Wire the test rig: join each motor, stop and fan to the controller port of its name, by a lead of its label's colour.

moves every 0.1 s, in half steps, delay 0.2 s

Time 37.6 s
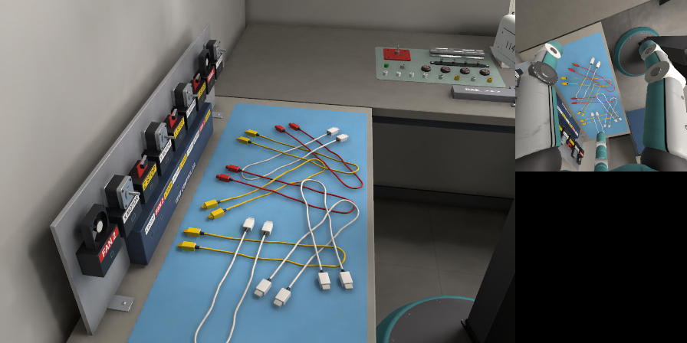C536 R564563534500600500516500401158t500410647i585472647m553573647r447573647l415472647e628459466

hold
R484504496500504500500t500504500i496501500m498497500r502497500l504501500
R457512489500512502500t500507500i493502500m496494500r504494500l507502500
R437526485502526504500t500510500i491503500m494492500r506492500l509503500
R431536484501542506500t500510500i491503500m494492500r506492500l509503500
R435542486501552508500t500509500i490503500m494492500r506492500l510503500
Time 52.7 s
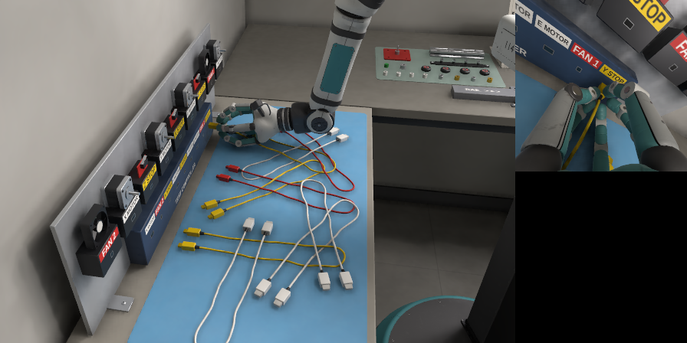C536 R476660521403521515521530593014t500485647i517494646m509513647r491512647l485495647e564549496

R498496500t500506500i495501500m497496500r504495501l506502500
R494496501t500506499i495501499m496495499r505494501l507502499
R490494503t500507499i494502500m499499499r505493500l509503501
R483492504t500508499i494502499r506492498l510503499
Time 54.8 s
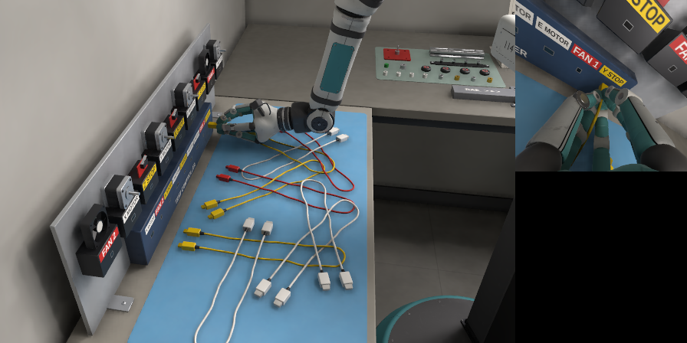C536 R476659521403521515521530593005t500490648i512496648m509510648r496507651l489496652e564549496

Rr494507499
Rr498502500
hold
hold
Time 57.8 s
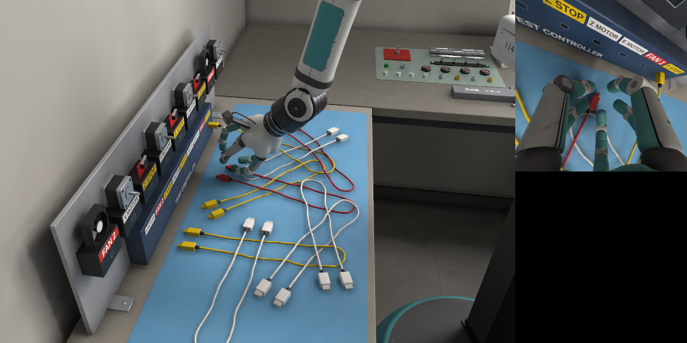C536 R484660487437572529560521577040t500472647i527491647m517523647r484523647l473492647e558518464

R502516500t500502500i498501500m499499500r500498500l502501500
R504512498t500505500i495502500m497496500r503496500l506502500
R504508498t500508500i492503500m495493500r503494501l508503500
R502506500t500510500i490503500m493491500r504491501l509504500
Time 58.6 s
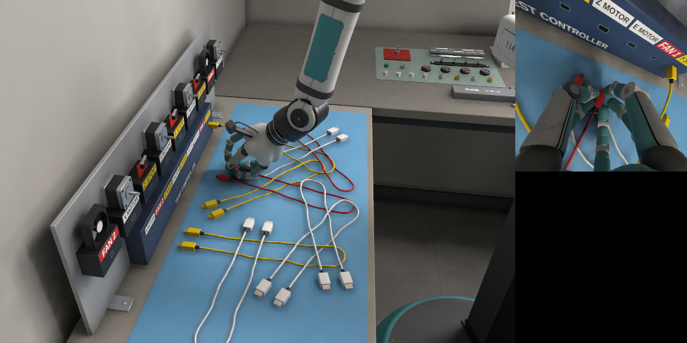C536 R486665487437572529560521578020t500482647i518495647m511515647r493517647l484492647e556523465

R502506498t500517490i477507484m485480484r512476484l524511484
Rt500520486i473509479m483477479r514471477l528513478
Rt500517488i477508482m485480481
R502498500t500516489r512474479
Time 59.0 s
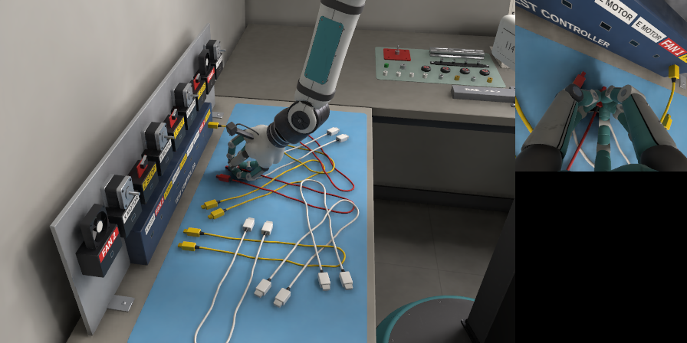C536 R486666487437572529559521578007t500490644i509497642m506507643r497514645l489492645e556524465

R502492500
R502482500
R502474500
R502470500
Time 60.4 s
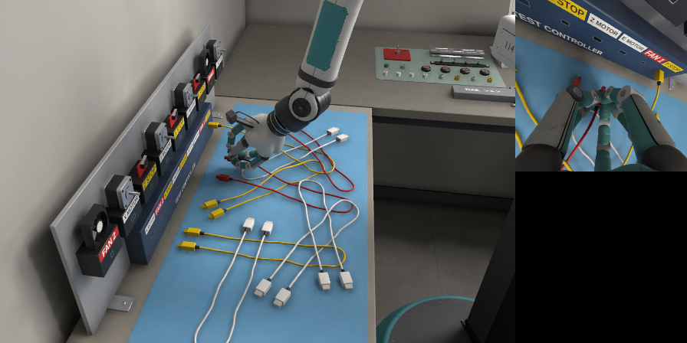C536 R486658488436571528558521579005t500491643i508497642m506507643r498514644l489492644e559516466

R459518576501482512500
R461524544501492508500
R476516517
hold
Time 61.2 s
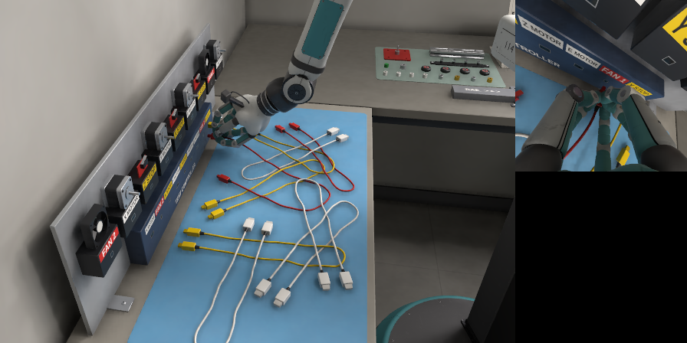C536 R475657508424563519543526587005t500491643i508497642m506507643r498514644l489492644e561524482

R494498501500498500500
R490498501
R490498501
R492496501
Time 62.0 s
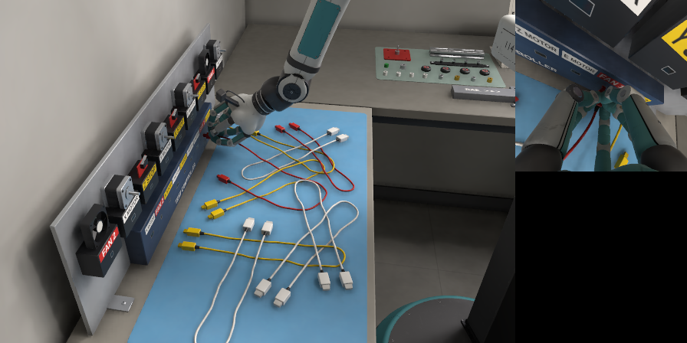C536 R472657508424563518542526587005t500491643i508497642m506507643r498514644l489492644e560525482

R494498499500500500500
hold
hold
Rt500519486i474509477m482477476r514470473l531516473
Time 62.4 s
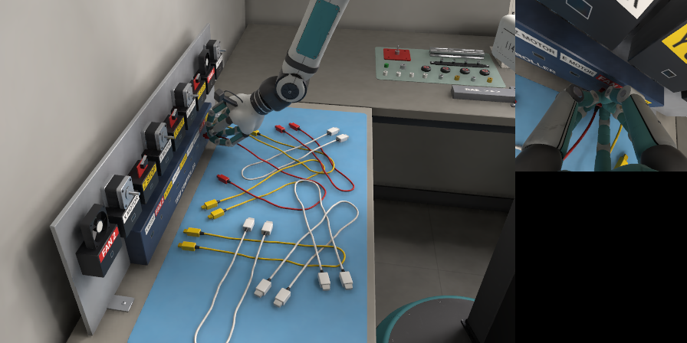C536 R471657508424563518542526587005t500491643i508497642m506507643r498514644l489492644e560526482

R494500501t500529473i463513458m476468456r521461453l541520452
R488500503t500531471i462513454m475467452r522460449l542521448
R484500502i462513454m475466451
R475498503l542521448
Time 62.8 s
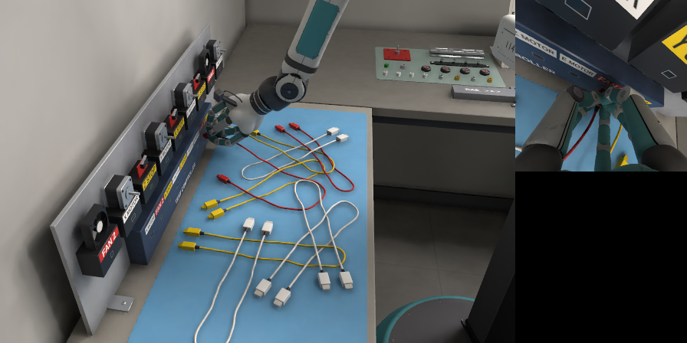C536 R471657509424563518542526587004t500492642i507498641m506507642r498513644l489492644e560526482

R471500505
R473498503
R477496503
R477498503r521460449
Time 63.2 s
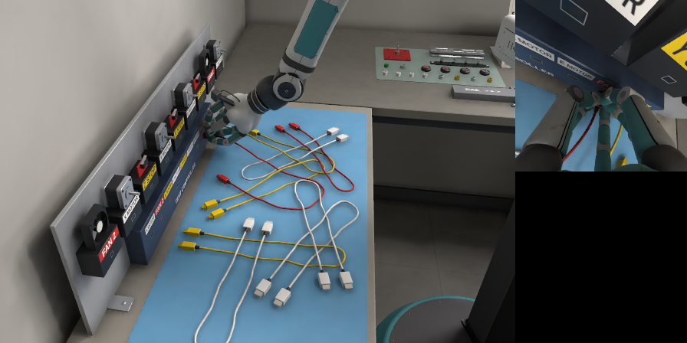C536 R469657509425563518542526587003t500493642i507498641m506507642r498513644l490492644e560527482

hold
hold
R488498503t500526477i466511463m477469460r519463457l539520456
R498498500t500522482i470509471m479472468r517467466l535518465
R500498500t500517488i475508479m483477477r513471475l530516474
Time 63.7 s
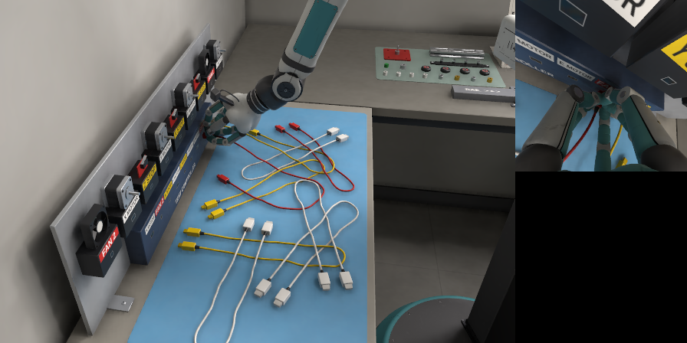C536 R469657509425564518542526587003t500493642i507498641m506507642r498513644l489492644e560527482

R502498500t500512492i481506486m487482484r510476482l524514481
R502498500503500512500t500507496i488504492m491488490r506482489l517511488
R502500500503500523500t500506496i490504493m492490492r504484490l515510490
R504500500505500529500t500505497i491503495m493492494r503486492l513509492
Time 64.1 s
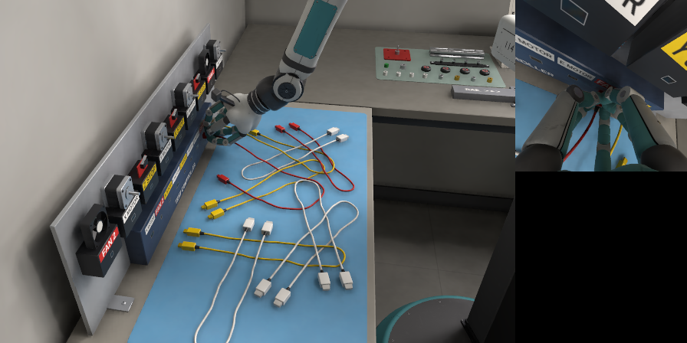C536 R469657509424563518542526587004t500492643i507497642m506507643r498513644l489492645e560526482

R504500500505500529500t500504498i494502496m495495496r503490495l509507494
R506500499503500527500t500502499i498501499m498498499r501496498l504502498
R510498499503500525500t500501500i500500499m500500499r500499500l500500499
R512496499t500500499i500500499m500500499r500499499l500500499
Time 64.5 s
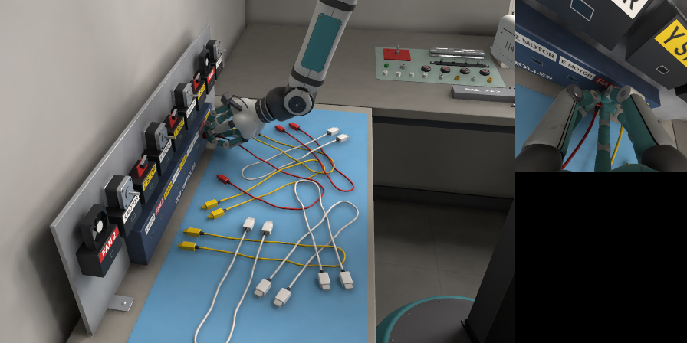C536 R470657509414548520537530588007t500490644i509496643m506507643r497514645l488492645e559532483

R516494498501500506500t500502499i498501499m499499499r501498499l502501499
R521488496t500496500i503499501m502503501r496500500l498502500
R529486497500500500500t500495501i505499502m502504501
R538478504499504494500t500491502i509498503m505507502r494503501l494501501
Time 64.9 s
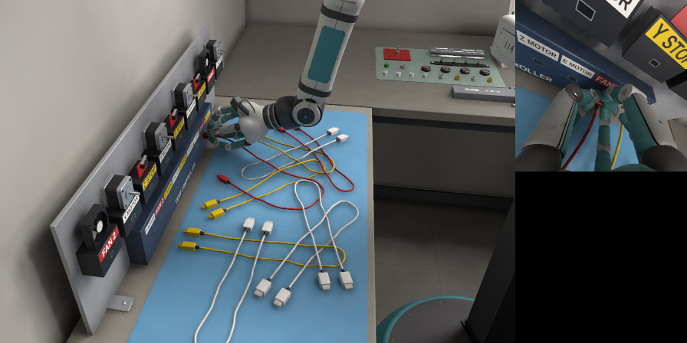C536 R472656508410538520533533588010t500488644i511496643m507509644r496516646l486491646e559536484

R548468518499510488500t500490502i511497502m506509502r492505501l491499501
R558470541497524471500t500488501i512496501m507511501r491507500l489498500
R563482562495538459500i509497501m505508501
R556500571489542456500r496504500
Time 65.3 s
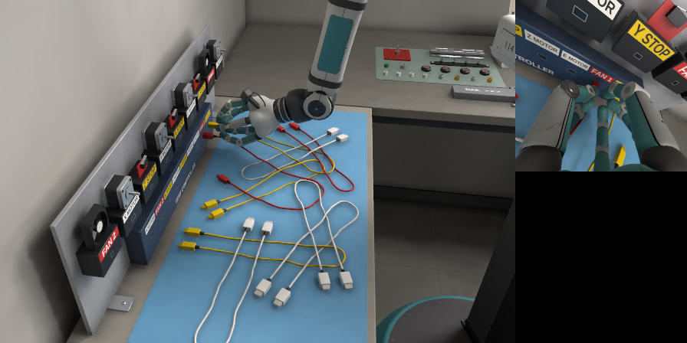C536 R479651510412541523538532587024t500480646i518494646m512515646r490518646l481492646e561527485

R547518568482538462500
R530530552485528476500m501501500
R517534530489516487500
R509524513495508493500
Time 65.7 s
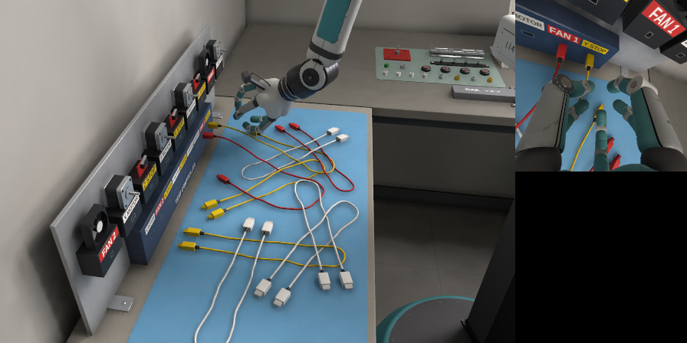C536 R492652524437566539567523570041t500471646i527491647m516523646r484523646l473491646e565515485

hold
hold
hold
R493502509
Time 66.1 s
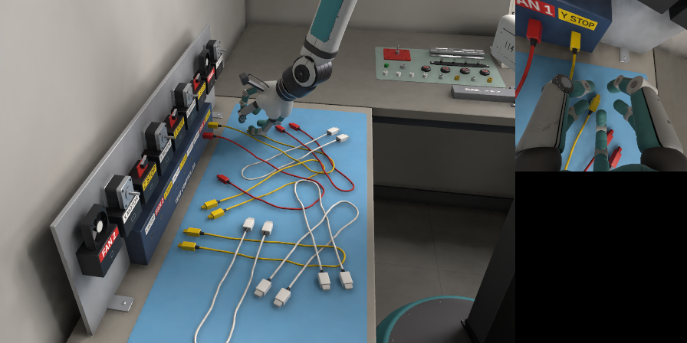C536 R494657529444572541574522564041t500471646i527491647m517523646r483523646l473491646e565518487

R484508520502498500500
R481510526
R481510524500498500500
R490514513
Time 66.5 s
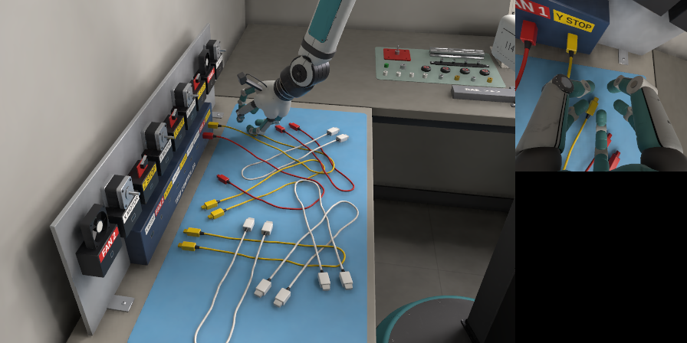C536 R492658531444572541574521564041t500471646i527491647m517523646r483523646l473491646e564520488

R500520504
R504516498
R506512497
R511504491
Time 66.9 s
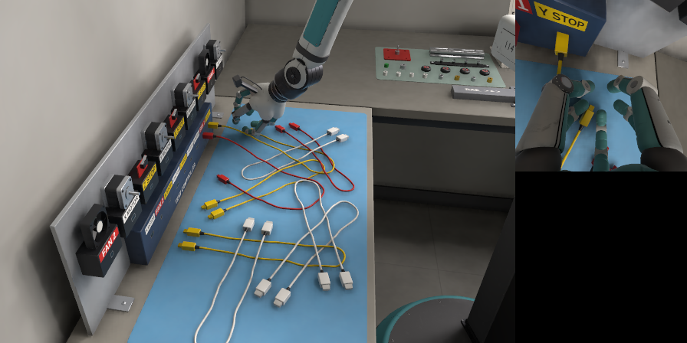C536 R490663534444572540573521565041t500471646i527491647m517523646r483523646l473491646e564525490

R517502488
R522500484
R524498485l499501501
R522498484
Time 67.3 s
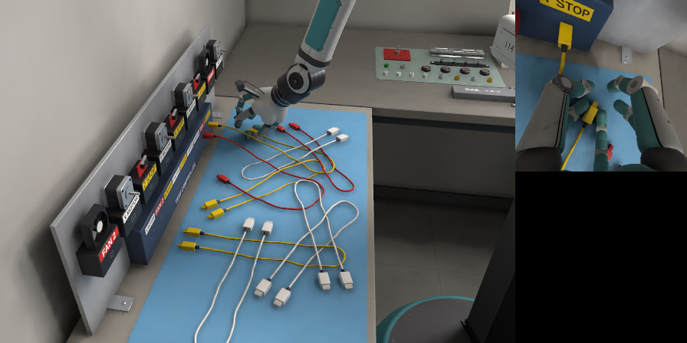C536 R491664533443572540573521565041t500471646i527491647m517523646r484523646l473491646e564525490

R520498486
Rl498500501
R504500498
R498500502
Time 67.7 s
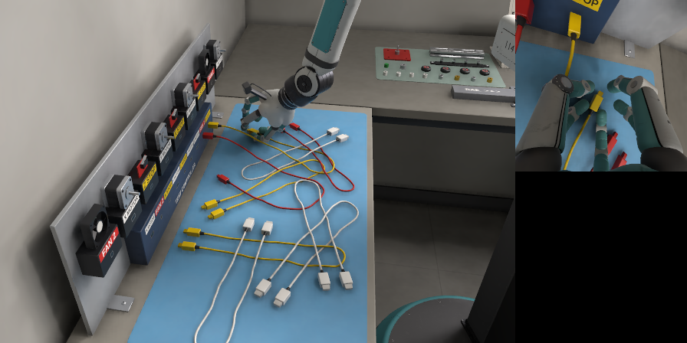C536 R496664530443572540573521565041t500471646i527491647m517523646r484523646l474491646e564523489

R496502504l497500501
R496504504r499500501
hold
R500504502r498501501l496500501
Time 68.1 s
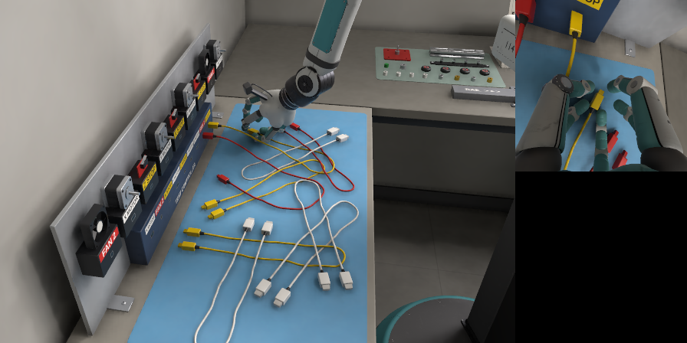C536 R496664530443572540573521565041t500471646i527491647m517523646r484523646l474491646e564523489

hold
Rr497501501
Rl495500502
Rt500501500i498501500m499499500r499500501l498500501
R502506500t500505500i495502500m497496500r502496501l503501501
Rt500508500i492503500m495493500r504494500l506502501
R502506500t500510500i490503500m494492500r505492500l509504501
R504506498t500510500i494502500m494491500r502496500l509504501
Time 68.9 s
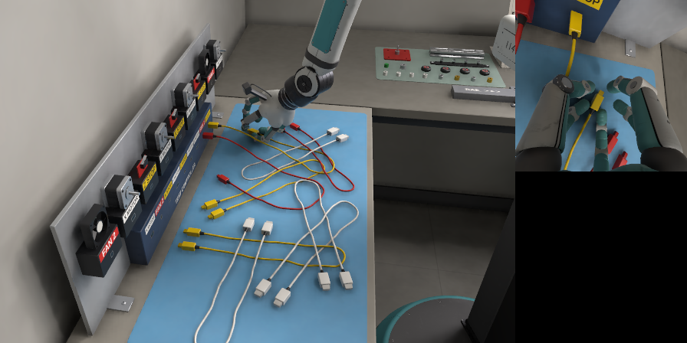C536 R496664530444572540573521565038t500473646i525492647m516522646r486522646l475491646e564524489

R504504498t500505500i494502500m497496500r498500500l497501500
R504504498t500502500i497501500m498498500r498498500l498502500
R506504499t500504497i491503495m496494495r503491496l508506495
R506506497t500511493i482506488m489485489r509482490l519510490
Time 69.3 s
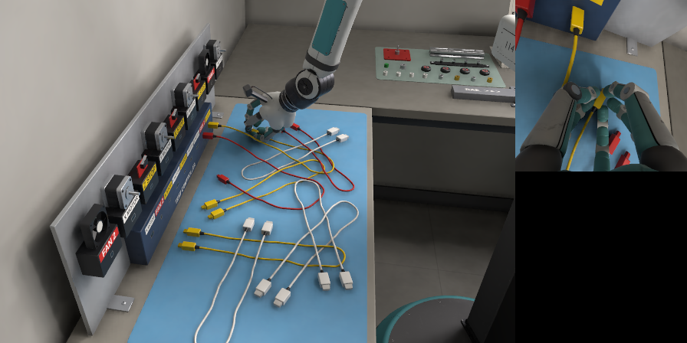C536 R496665529444572540573521565019t500484647i517495647m510513647r491517646l484492647e563525489

Rt500518487i474508479m484478480r514475481l527513480
Rt500514490i480507484m488483485r511477483l523513482
R502494500t500512492i483506487m489485486r509479484l521513483
R502488500t500514491i480507484m487482483r511476481l524515480
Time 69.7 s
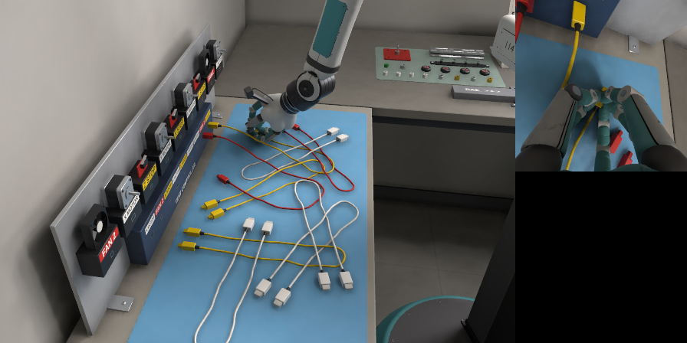C536 R497666529444572540573521565007t500489643i508497642m506508643r496514644l488491645e563525489

R502480500
R502474500
R502472500
R502472498
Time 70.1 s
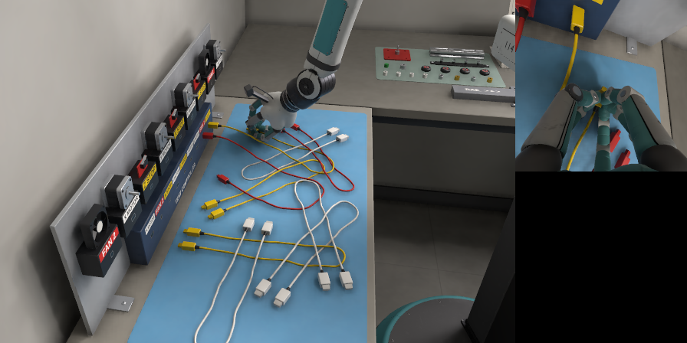C536 R497664529443572540573521565006t500490642i507498641m505508642r496514644l489491644e564523489

R502482498
hold
hold
R497464492502492502500
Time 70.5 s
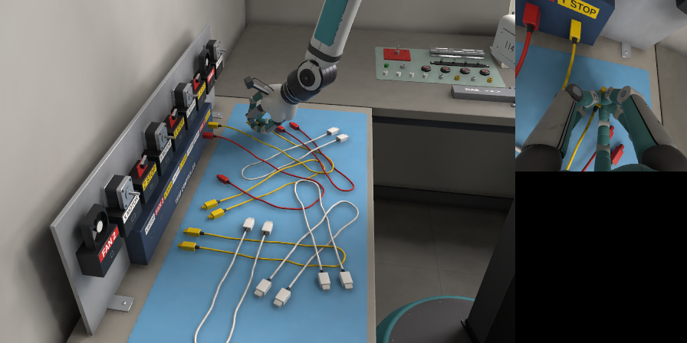C536 R497660529443572540573521565006t500490642i507498641m505508642r496514644l489491644e565519488

R488428481502482504500
R472406461501468506500
R456406445503454508500
R440420441505452509500
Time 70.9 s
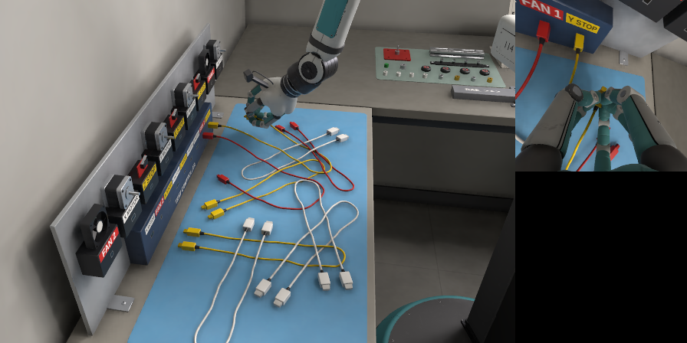C536 R495652527440571537569522569006t500490642i507498641m505508642r497514644l489491644e567513488

R434442448505460507500
R437466467505474507500
R449486484502486504500
R472498495
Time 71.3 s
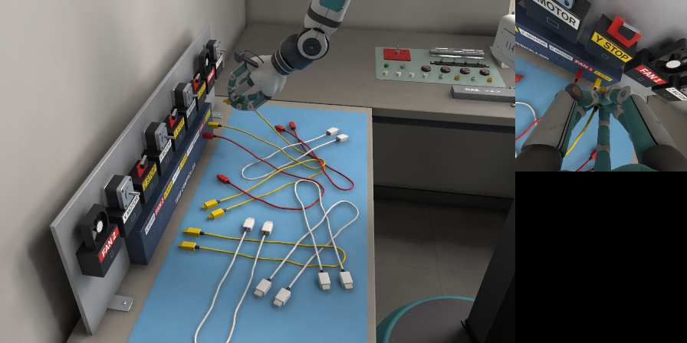C536 R483636515427566519542522588006t500490642i507498641m505508642r497514644l489491644e570503484

R492496499
R502496500500500502500
hold
hold
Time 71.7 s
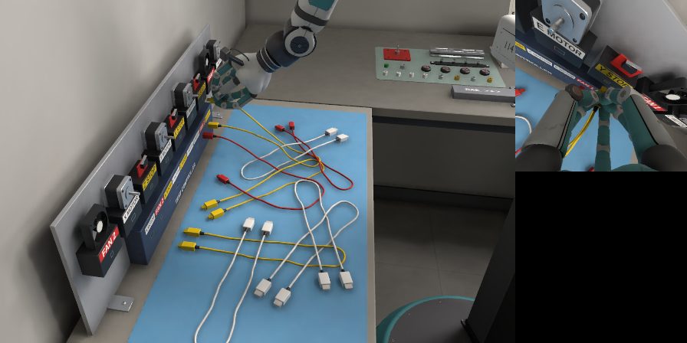C536 R475634513425565514537522590006t500490642i507498641m505508642r497514644l489491644e569505484

hold
R496498500500502498500
R490498499500504498500
R488498499
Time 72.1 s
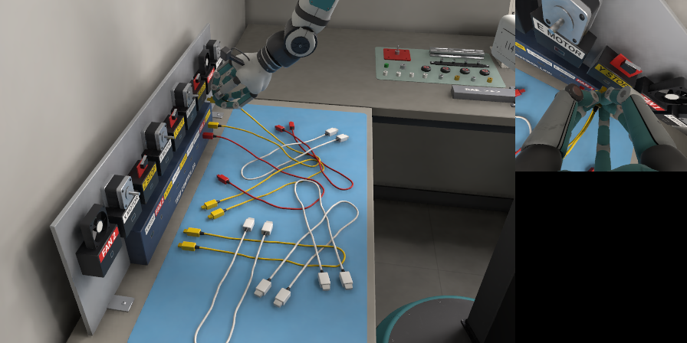C536 R475634513425565515537522590006t500490642i507498641m505508642r497514644l489491644e569505484

R492498501
R494498501
R496498502
R494498501
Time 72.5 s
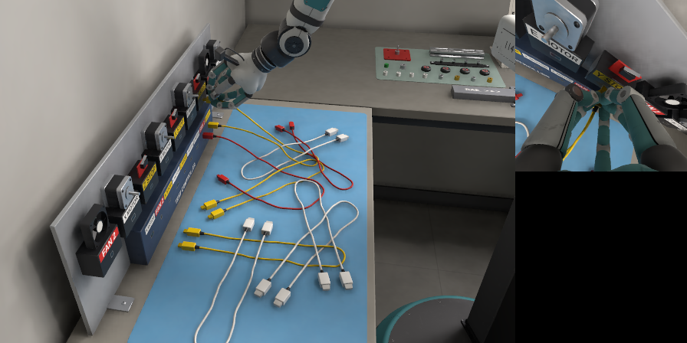C536 R472634513426565516538522590006t500490642i507498641m505508642r497514644l489491644e568506483

R492496501
hold
hold
R494498499
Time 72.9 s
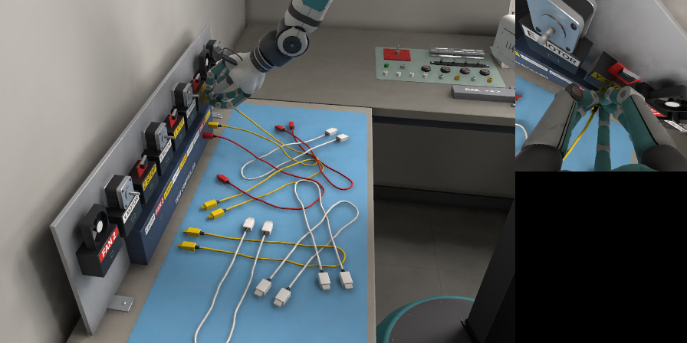C536 R472634513426565516538522590006t500491642i507498641m505508642r496514644l489491644e568506483

hold
Rt500517488i477507480m485478479r514472476l528516475
Rt500523481i469510469m480472468r518466465l535519464
R492498501t500524480i469510467m480471466r519465463l536520462
